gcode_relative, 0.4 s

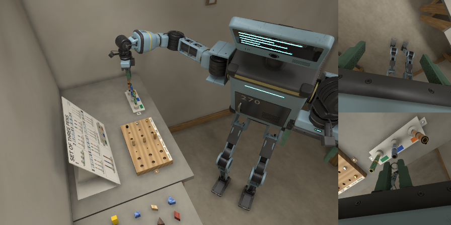R 216 -734 201, 0 0 -100, -85 -53 0, 15. L 484 193 412, 0 0 -100, 0 -100 0, 110. Base. Camera 1069 91 988, -61 -40 -68, -53 85 -2

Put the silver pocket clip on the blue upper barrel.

T1 G91 G1 X0.0 Y-0.5 Z-17.1 A0.0 B0.0 C0.0 S11.7
